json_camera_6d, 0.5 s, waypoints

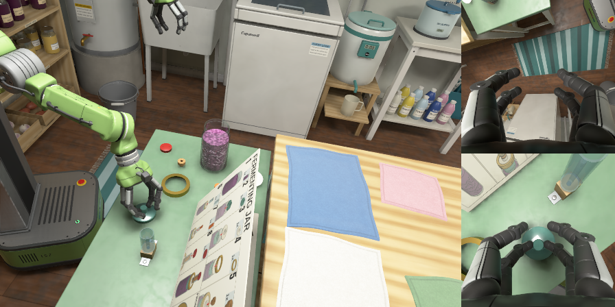R -242 158 930, 21 90 38, -71 40 -58, 30, tips 18 -23 147, 18 23 147, -18 17 146, -18 -16 146. L -215 -457 1184, 13 78 62, -91 -16 39, 60, tips 18 38 147, 18 -37 146, -18 -37 146, -18 37 146. Base. Camera 802, 11 -74 -66
{"right": {"position": [-0.242, 0.158, 0.930], "rotation": [0.672, 0.147, -0.726, -0.711, 0.404, -0.576], "gripper": 0.030, "thumb": [0.018, -0.023, 0.147], "index": [0.018, 0.023, 0.147], "middle": [-0.018, 0.017, 0.146], "ring": [-0.018, -0.016, 0.146]}, "left": {"position": [-0.215, -0.457, 1.184], "rotation": [-0.401, 0.611, -0.682, -0.906, -0.155, 0.393], "gripper": 0.060, "thumb": [0.018, 0.038, 0.147], "index": [0.018, -0.037, 0.146], "middle": [-0.018, -0.037, 0.146], "ring": [-0.018, 0.037, 0.146]}, "base": [0.000, 0.000, 0.000]}

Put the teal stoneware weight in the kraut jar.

{"right": {"position": [-0.205, 0.083, 0.925], "rotation": [0.749, 0.099, -0.655, -0.616, 0.469, -0.633], "gripper": 0.031, "thumb": [0.018, -0.024, 0.147], "index": [0.018, 0.023, 0.147], "middle": [-0.018, 0.002, 0.141], "ring": [-0.018, -0.002, 0.140]}, "left": {"position": [-0.215, -0.456, 1.184], "rotation": [-0.401, 0.611, -0.683, -0.906, -0.155, 0.393], "gripper": 0.060, "thumb": [0.018, 0.038, 0.147], "index": [0.018, -0.038, 0.146], "middle": [-0.018, -0.038, 0.146], "ring": [-0.018, 0.038, 0.146]}, "base": [0.000, 0.000, 0.000]}
